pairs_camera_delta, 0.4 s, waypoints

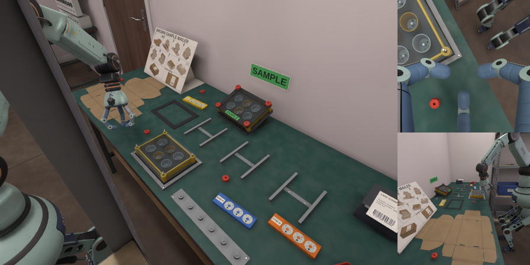R -309 -19 914, 15 96 24, -93 5 37, 41, tips 0 -28 133, 25 14 133, -25 14 133. Base. Camera 694, -4 -76 -65

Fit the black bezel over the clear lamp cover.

position x=+123 y=-41 z=+103 rotation rx=+20.1 ry=+7.5 rz=+9.7 grip=-1 index index_x=+0 index_y=+1 index_z=+0 middle middle_x=+0 middle_y=+0 middle_z=+0 | base forward=+0 left=+0 turn_left=+0.0
